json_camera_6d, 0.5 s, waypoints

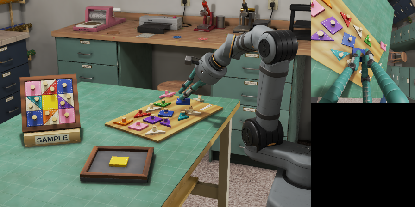R 105 -35 1735, -52 52 68, -54 -82 21, 16. Camera 641, -2 -94 -34
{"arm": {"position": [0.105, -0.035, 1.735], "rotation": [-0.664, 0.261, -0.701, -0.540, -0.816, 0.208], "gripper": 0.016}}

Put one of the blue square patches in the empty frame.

{"arm": {"position": [-0.005, 0.016, 1.590], "rotation": [-0.654, 0.262, -0.709, -0.546, -0.813, 0.203], "gripper": 0.000}}
